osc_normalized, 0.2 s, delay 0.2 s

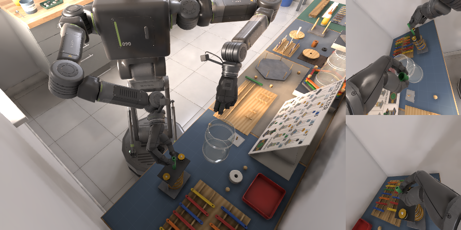R 539 107 209, 63 60 -50, 69 -72 0, 3, tips 15 38 124, 24 56 126, 7 55 125, -10 43 55, -22 42 50. L 342 315 232, 0 0 -100, -95 31 0, 13, tips 15 -31 124, 24 -58 125, 6 -60 125, -10 -43 57, -22 -42 51. Base. Camera 865 92 893, -61 4 -79, 9 100 -2

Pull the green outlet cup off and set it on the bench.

[0.000, 0.000, 0.000, 0.002, -0.003, 0.001, 1.00, -0.004, -0.030, 0.031, 0.005, 0.017, 0.013, 0.004, 0.019, 0.016, 0.000, 0.000, 0.000, 0.000, 0.000, 0.000, -0.062, 0.060, -0.229, -0.002, -0.001, 0.149, 1.00, 0.000, 0.000, 0.000, 0.000, 0.000, 0.000, 0.000, 0.000, 0.000, 0.000, 0.000, 0.000, 0.000, 0.000, 0.000, 0.000, 0.000, 0.000]
